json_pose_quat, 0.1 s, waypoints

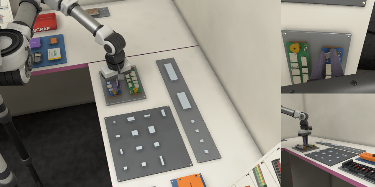R 592 67 54, -1 0 -100, -98 -20 1, 11. Base. Camera 389 -861 1018, 21 65 -73, 95 -31 0
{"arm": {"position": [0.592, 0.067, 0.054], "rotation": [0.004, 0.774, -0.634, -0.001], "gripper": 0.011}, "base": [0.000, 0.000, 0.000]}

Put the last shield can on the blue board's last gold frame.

{"arm": {"position": [0.599, 0.094, 0.045], "rotation": [0.003, 0.687, -0.726, -0.001], "gripper": 0.000}}
